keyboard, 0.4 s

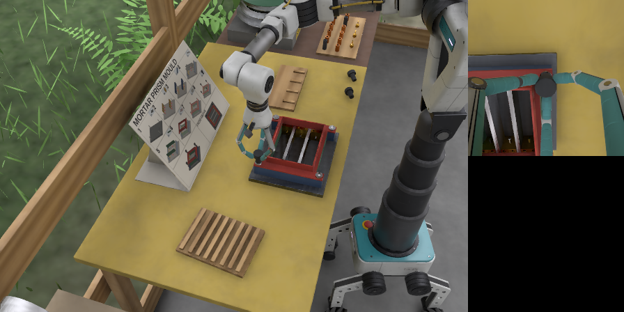R 26 1065 960, 0 100 1, -64 0 77, 25, tips 0 -19 198, 16 9 199, -17 11 199. Base. Camera 1166, -3 74 67, 100 4 0

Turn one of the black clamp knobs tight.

> s1 e47 x1 thumb 0 4 -2 index -5 -3 -3 middle 5 -3 -3
